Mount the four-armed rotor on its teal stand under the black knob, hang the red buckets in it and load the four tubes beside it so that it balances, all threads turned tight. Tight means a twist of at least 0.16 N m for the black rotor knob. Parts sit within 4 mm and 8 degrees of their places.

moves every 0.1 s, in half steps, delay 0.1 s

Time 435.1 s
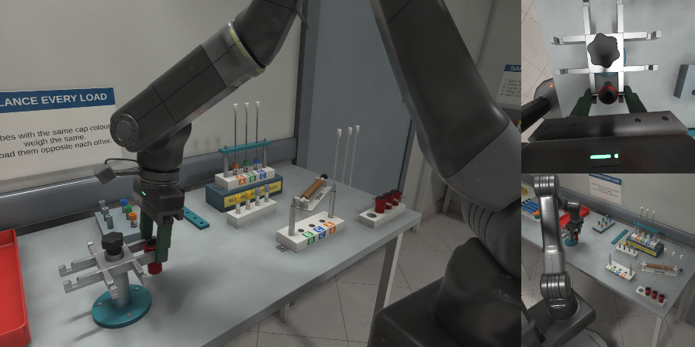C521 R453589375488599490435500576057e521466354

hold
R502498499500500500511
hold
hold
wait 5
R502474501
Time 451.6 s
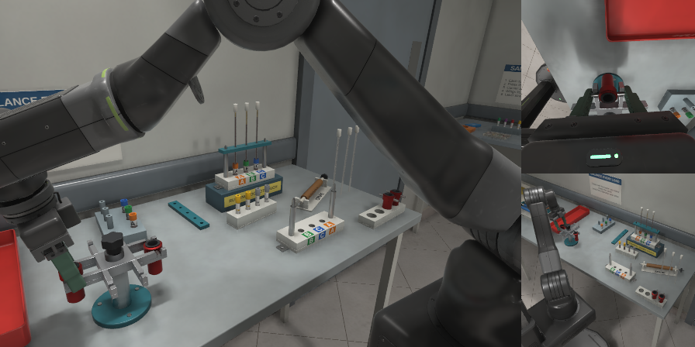C521 R428588355518597516435500576057e499488336

R502504501
hold
hold
R502498499500500500511
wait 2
R502498501
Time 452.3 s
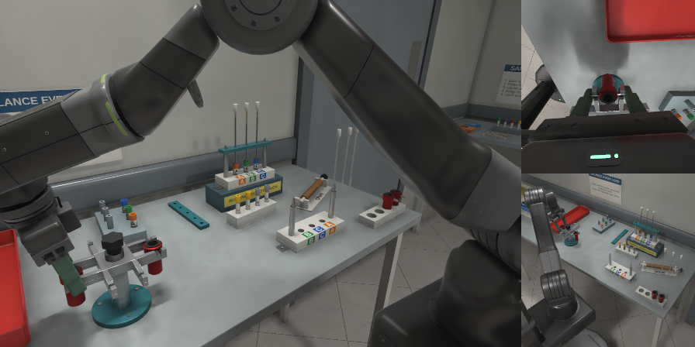C521 R428589355518597516435500576057e499489336

hold
hold
hold
hold
hold
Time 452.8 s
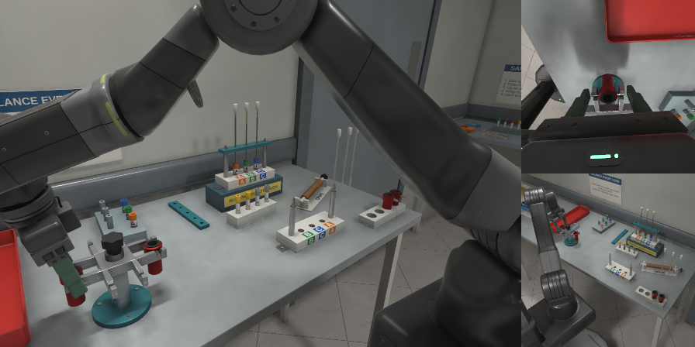C521 R428589355518597516435500576068e499489336

hold
R502476501
R508452502
R529436516500500506500
R551436533498500514500
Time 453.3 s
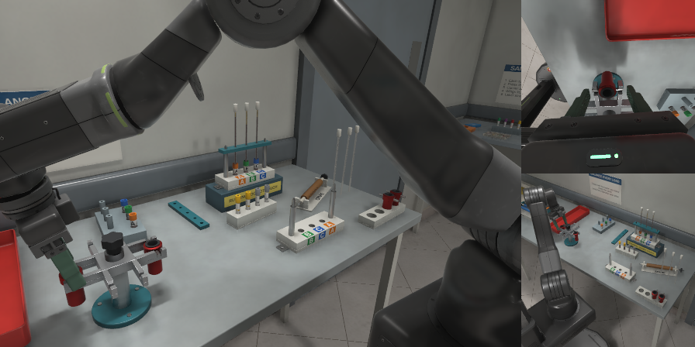C521 R429583355518597516434500576068e503483337

R572450547498500520500
R582470555498498520500
R586478556498498520500
R586480556498498522500
R586480556500500523500
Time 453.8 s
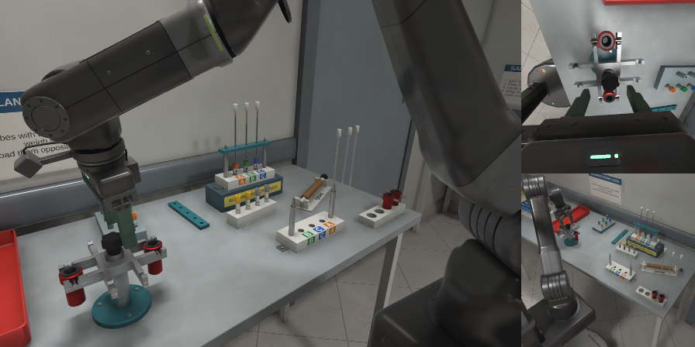C521 R449573369500599514435489575068e526461345

R586480558500500521500
R587480558499498516500
R589482559500498515500
R589486559501500513500
R589488559501500511500
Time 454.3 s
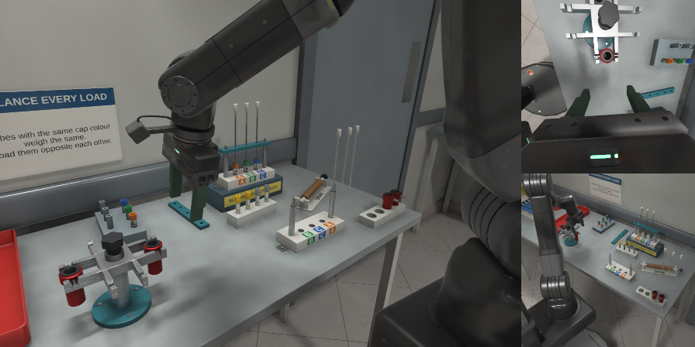C521 R470568383483598513437479574068e545451349

R589490559504500507500
R591492559
R593494560504500501500
R593496562504502501500
R593498560507502498500
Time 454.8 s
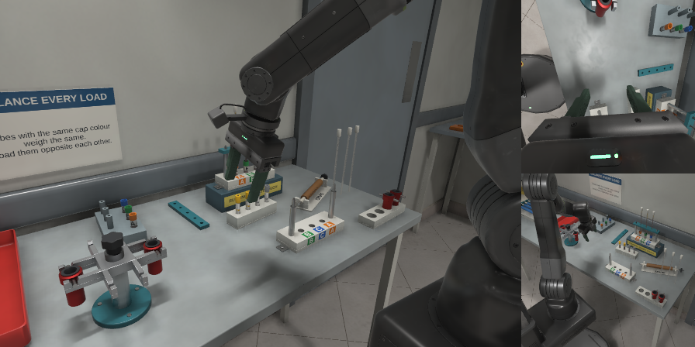C521 R496566401477596516438473574068e565445353

R593500560506502493500
R593500560506502493500
R593502560507502491500
R595506560505502489500
R595508560503502488500
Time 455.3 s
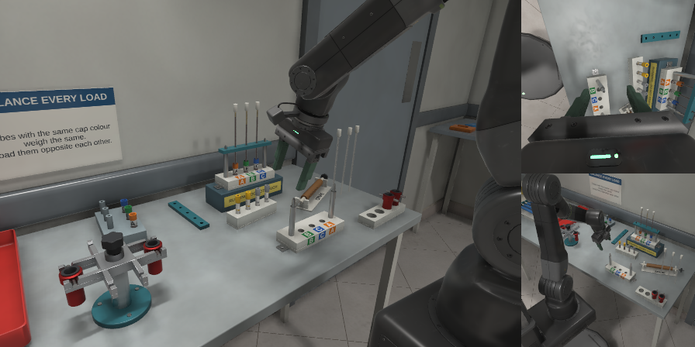C521 R521566417482596521438472573068e573443355

R595510560504502487500
R595512560504502487500
R595514560502502484500
R595514560501504484500
R595516560501504482500
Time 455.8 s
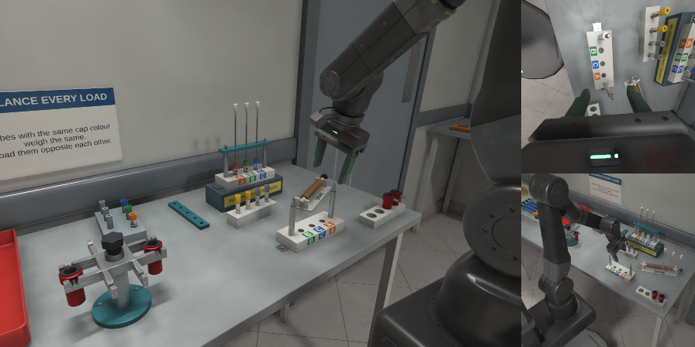C521 R544569431491597523436477573068e574444361

R595518560501502482500
R594520558499502481500
R594522558500504479500
R594522558500504479500
R594522558500502479500
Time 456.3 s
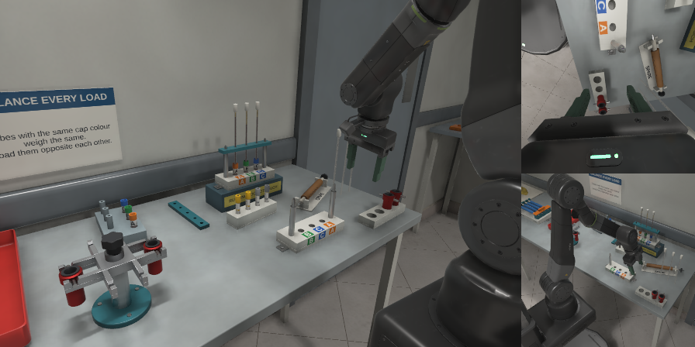C521 R572575448509597522435489575068e575448378

R587520554499502481500
R574522546501502484500
R556528537500502485500
R537534523
R519530514501500496500
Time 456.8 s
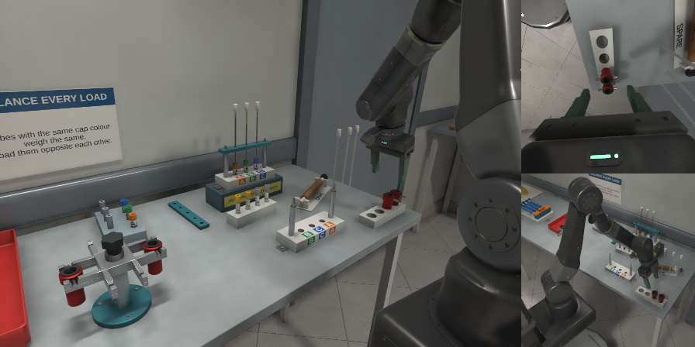C521 R592582460523595520436499577068e577454393

R507522504
R500510500501500498500
R501502498
hold
hold
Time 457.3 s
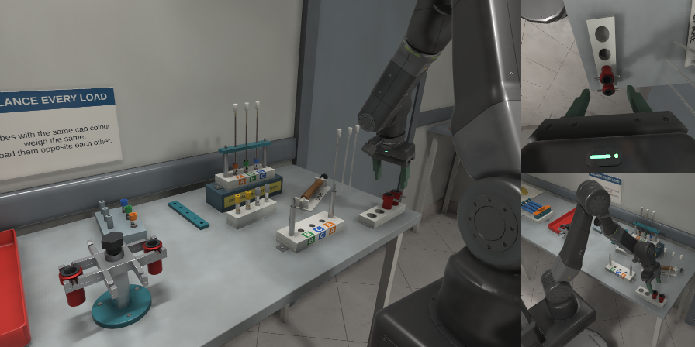C521 R594586462525595521436500577068e577456396

hold
hold
R499498498
R497500497
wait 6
R504520499
R508542502
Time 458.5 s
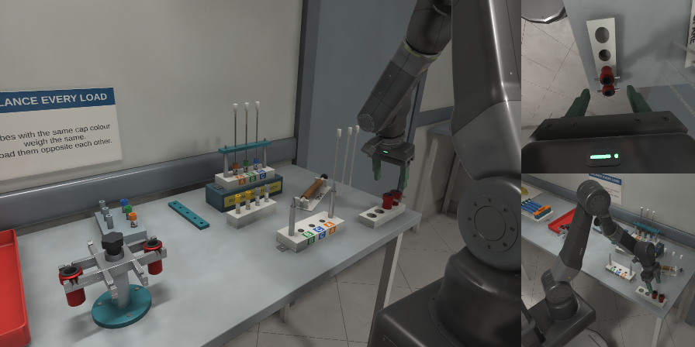C521 R594588461525595521436500577068e576457397

R508552502
R506550502
R502538499
R501524498
R501512498
